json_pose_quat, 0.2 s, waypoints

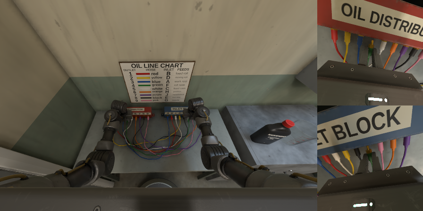R 589 -230 41, 8 0 -100, 2 -100 0, 12. L 579 243 43, 14 1 -99, 2 -100 0, 12. Base. Head 0 50. Camera 127 0 771, 64 0 -77, 0 -100 0
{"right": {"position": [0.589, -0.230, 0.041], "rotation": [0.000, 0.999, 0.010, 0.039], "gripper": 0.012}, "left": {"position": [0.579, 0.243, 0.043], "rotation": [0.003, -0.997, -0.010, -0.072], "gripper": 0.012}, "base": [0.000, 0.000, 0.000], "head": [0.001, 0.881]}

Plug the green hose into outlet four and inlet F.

{"right": {"position": [0.591, -0.231, 0.039], "rotation": [-0.001, 0.999, 0.010, 0.041], "gripper": 0.000}, "left": {"position": [0.582, 0.243, 0.040], "rotation": [0.002, -0.997, -0.012, -0.073], "gripper": 0.000}, "base": [-0.001, 0.000, 0.000]}
